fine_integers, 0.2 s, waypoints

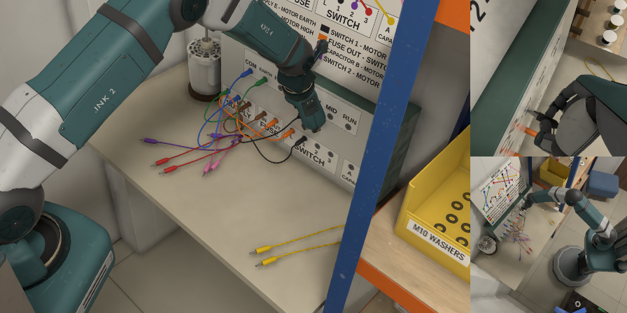R 660 -300 973, 63 31 -71, -40 -65 -64, 0, tips 19 35 106, 18 56 108, 7 46 62. Base. Camera -258 -393 1717, 69 19 -70, 27 -96 1
66031,-29994,97252,-23379,8486,-7124,35,1862,3535,10633,1849,5587,10824,661,4553,6193,0,0,0

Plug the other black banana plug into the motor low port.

66342,-30321,97545,-23375,8484,-7152,23,1962,4535,10133,2049,4587,10224,661,4553,6293,4,0,-3
